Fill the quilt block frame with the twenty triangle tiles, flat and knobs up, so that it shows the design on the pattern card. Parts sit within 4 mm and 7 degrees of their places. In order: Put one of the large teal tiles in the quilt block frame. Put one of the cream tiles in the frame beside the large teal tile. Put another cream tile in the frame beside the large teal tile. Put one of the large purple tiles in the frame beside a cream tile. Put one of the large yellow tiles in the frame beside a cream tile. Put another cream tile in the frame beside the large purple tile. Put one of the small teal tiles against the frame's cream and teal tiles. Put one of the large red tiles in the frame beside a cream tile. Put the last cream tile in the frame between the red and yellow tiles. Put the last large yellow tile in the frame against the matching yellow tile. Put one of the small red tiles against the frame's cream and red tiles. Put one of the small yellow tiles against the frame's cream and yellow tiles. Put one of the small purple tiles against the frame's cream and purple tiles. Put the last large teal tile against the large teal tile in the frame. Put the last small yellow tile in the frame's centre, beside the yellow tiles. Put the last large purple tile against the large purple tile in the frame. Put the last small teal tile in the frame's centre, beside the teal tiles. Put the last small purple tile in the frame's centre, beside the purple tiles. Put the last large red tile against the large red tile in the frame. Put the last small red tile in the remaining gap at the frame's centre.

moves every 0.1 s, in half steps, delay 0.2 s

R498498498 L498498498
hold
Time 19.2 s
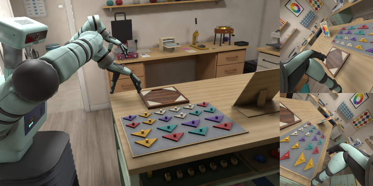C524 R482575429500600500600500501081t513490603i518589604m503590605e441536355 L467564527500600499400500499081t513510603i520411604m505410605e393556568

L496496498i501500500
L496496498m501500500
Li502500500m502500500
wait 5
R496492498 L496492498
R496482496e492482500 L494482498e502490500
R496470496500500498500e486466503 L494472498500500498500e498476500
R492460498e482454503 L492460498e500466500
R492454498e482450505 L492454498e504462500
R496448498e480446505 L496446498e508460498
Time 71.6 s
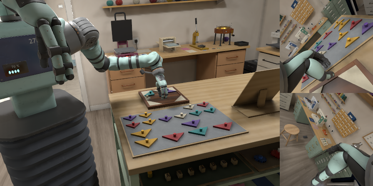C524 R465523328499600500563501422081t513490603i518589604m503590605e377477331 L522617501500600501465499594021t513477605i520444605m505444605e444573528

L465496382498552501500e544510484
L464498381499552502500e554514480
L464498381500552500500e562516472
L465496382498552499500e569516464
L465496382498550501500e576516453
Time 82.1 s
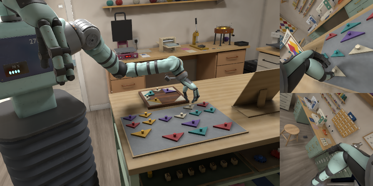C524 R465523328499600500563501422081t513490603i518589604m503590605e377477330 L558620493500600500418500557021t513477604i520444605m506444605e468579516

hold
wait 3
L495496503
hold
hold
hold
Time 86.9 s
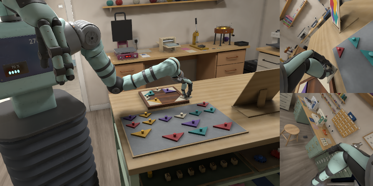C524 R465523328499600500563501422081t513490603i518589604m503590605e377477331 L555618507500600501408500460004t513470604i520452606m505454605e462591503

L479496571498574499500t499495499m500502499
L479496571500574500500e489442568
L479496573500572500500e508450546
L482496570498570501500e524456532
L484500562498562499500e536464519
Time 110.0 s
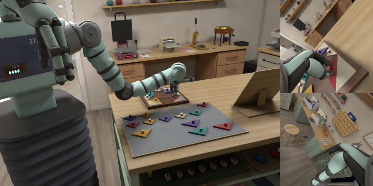C524 R465523328499600500563501422081t513490603i518589604m503590605e377477331 L543626524500600500516500401008t512473605i521450606m505454605e476594478

Lm500498500
hold
L498488501
L498478501
L498470499
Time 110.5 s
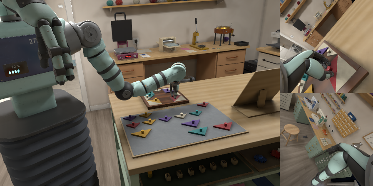C524 R465523328499600500563501422081t513490603i518589604m503590605e377477331 L543626524500600500516500401017t512476605i521446606m505446605e476594478

L497466497
L497468482500506500500e500502494
L495474465500514500500
L496484441500520500500
L499488418500528500500t500501500i499498500m500498500
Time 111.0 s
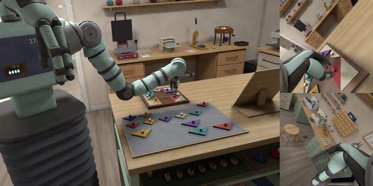C524 R465523328499600500563501422081t513490603i518589604m503590605e377477331 L543619522500600500514500401017t512476605i521446606m505446605e477594476

L498492399500536500500t500502500
L497496387499540502500e464514467
L498498383499540502500
L498500385498540499500
L498504398498538499500
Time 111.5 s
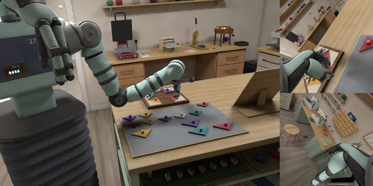C524 R465523328499600500563501422081t513490603i518589604m503590605e377477331 L543617499500600501485501401020t512477605i520444606m505444605e469598467

L498508414498532501500
L499510439498522501500e489504495
L498510462498512499500
L499506483498506499500
hold
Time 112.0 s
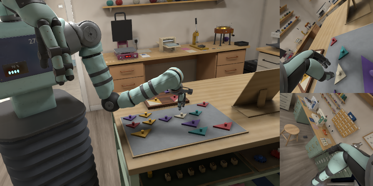C524 R465523328499600500563501422081t513490603i518589604m503590605e377477331 L543619472500600500454500411021t512478605i520444606m505444605e462600462

L498496501500500500500
hold
L498498501
L498506501
L498514501
L498520501
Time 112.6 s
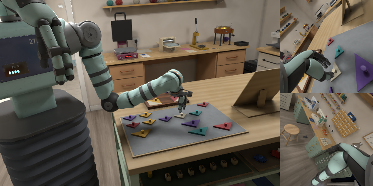C524 R465523328499600500563501422081t513490603i518589604m503590605e377477331 L543620471500600500453500412021t512478605i520444606m505444605e462600462

L498522501t501498500i500501500m500501500
L496518499
L498510499t500496500i500504500m500503500
Lt500494500i500506500m500505500
Lt500494500i500507500m500505500
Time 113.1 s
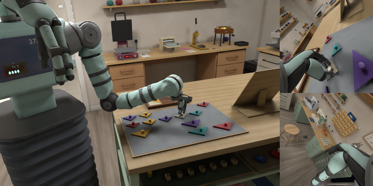C524 R465523328499600500563501422081t513490603i518589604m503590605e377477331 L543626471500600500453500412019t513476605i520445606m505445605e460601464

Lt500494500i500507500m500505500
Lt500494500i500507500m500505500
Lt500499499i500504499m500505500
Lt500495498i500504498m500501499
Lt501492497i499504497m500502498
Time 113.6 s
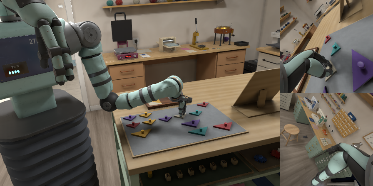C524 R465523328499600500563501422081t513490603i518589604m503590605e377477331 L543627471500600500453500412005t513470605i520453607m505451606e460601464

Li500501499
Lt501494498m500501499
Lt501495499m500502499
L498484501
L496472501500502500500
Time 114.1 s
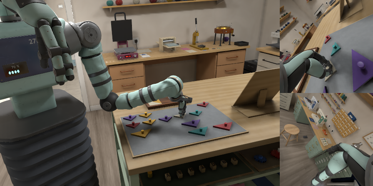C524 R465523328499600500563501422081t513490603i518589604m503590605e377477331 L543627471500600500453500412003t513469604i520455606m505451605e460601464

L495462503500510500500
L495458511500522500500e497500526
L493466519500538500500e488502557
L491480524500552500500e477500585
L491490531500562500500t501495498i499503499m500503499e471490616
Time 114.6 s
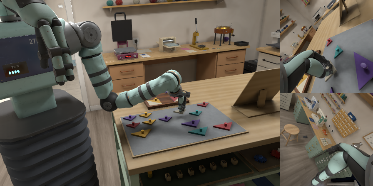C524 R465523328499600500563501422081t513490603i518589604m503590605e377477331 L543619472500600500442500418003t513469605i521455606m505451605e459601469

L490494535500570500500t501494498e467476634
L488496536500574500500
L488498534498576499500
L488496534498576501500
L488496534498576501500
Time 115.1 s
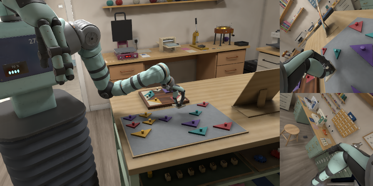C524 R465523328499600500563501422081t513490603i518589604m503590605e377477331 L541617480500600501408501461003t513468604i520455606m505451605e452596496

L488496536498576499500
L488496536498576499500e494426579
L488496536498574501500e504432564
L489496537498574499500e513440549
L489496537498574499500e522452533
